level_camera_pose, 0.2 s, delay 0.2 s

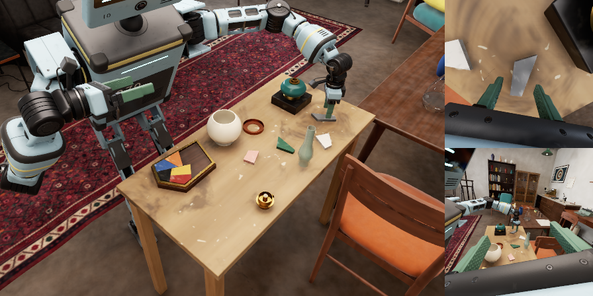R -194 465 684, 81 7 59, 57 -34 -75, 110. L 422 897 1139, 0 100 -1, 10 1 100, 57. Base. Camera 1725, 0 70 72, 100 0 0
R451616421581507559557466425110 L605724535500600499510501600057 B500500500

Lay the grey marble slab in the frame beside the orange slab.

L606731536
